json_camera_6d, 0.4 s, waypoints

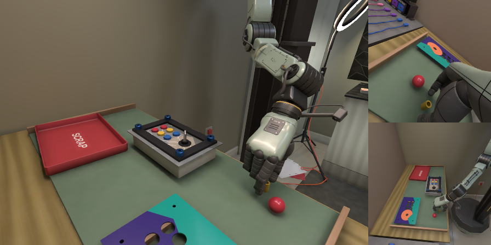R 199 146 497, -2 91 41, -73 26 -63, 30, tips 19 21 149, 19 88 150, 8 52 84, -13 49 77. Base. Camera 1166, 3 -91 -41
{"arm": {"position": [0.199, 0.146, 0.497], "rotation": [0.679, 0.317, -0.663, -0.734, 0.264, -0.626], "gripper": 0.030, "thumb": [0.019, 0.021, 0.149], "index": [0.019, 0.088, 0.150], "middle": [0.008, 0.052, 0.084], "ring": [-0.013, 0.049, 0.077]}, "base": [0.000, 0.000, 0.000]}

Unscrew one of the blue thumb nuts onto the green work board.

{"arm": {"position": [0.198, 0.143, 0.495], "rotation": [0.679, 0.317, -0.663, -0.734, 0.264, -0.626], "gripper": 0.028, "thumb": [0.019, 0.023, 0.149], "index": [0.019, 0.089, 0.150], "middle": [0.007, 0.052, 0.088], "ring": [-0.013, 0.049, 0.080]}, "base": [0.000, 0.000, 0.000]}
